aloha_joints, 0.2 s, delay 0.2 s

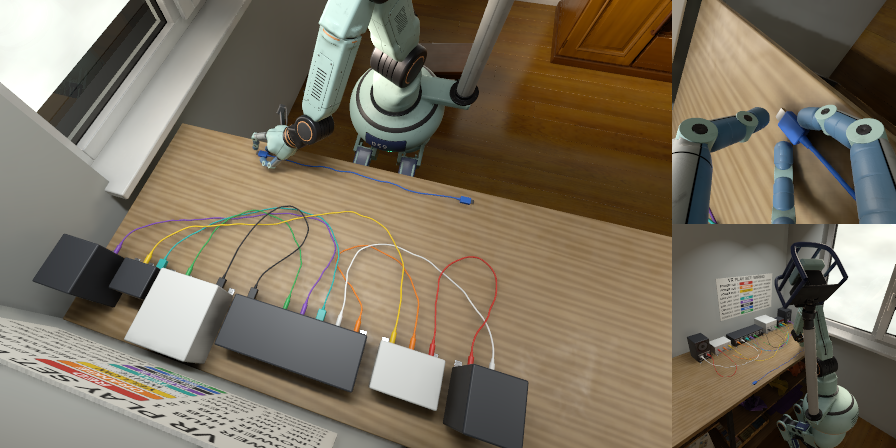R joints 25 9 136 91 -37 147, 280 -322 802, 0 -74 -68, -2 68 -74, 29, tips 0 -23 147, 19 11 146, -20 11 147. Torso joints 97. Base. Camera 796 126 1649, -38 -18 -91, -31 95 -6
[0.433, 0.166, 2.374, 1.585, -0.650, 2.569, 0.21, 0.000, -0.023, 0.147, 0.019, 0.011, 0.146, -0.020, 0.011, 0.147, 0.097, 0.000, 0.000, 0.000]

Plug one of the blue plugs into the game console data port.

[0.435, 0.177, 2.378, 1.551, -0.646, 2.599, 0.22, 0.000, -0.023, 0.147, 0.020, 0.012, 0.147, -0.020, 0.012, 0.146, 0.097, 0.000, 0.000, 0.000]
